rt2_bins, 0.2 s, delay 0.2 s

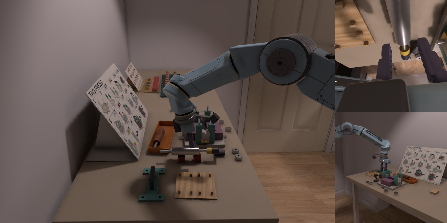R 685 135 84, -13 -16 -98, 82 -58 -1, 37. Base. Camera 127 605 529, 76 -51 -41, -57 -82 -3

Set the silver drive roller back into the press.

0 128 129 116 128 128 128 124 128 128 128
